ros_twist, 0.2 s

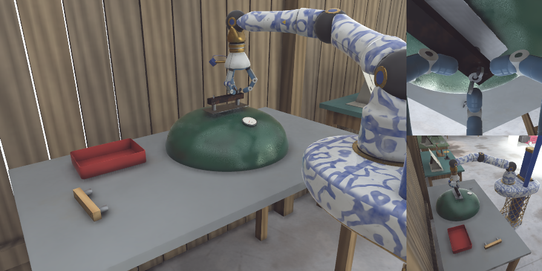R 654 -51 194, -2 -2 -100, 25 -97 1, 37, tips 0 -27 133, 23 13 133, -23 13 133. Base. Camera -258 720 481, 78 -52 -36, -56 -82 -3

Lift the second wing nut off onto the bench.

twist: {linear: {x: 0.001, y: 0.000, z: -0.003}, angular: {x: -0.05, y: -0.02, z: -2.09}}
gripper: {position: 0.037}
thumb: {thumb_x: 0.000, thumb_y: 0.000, thumb_z: 0.000}
index: {index_x: 0.000, index_y: 0.000, index_z: 0.000}
middle: {middle_x: 0.000, middle_y: 0.000, middle_z: 0.000}
cmd_vel: {linear: {x: 0.000, y: 0.000}, angular: {z: 0.00}}
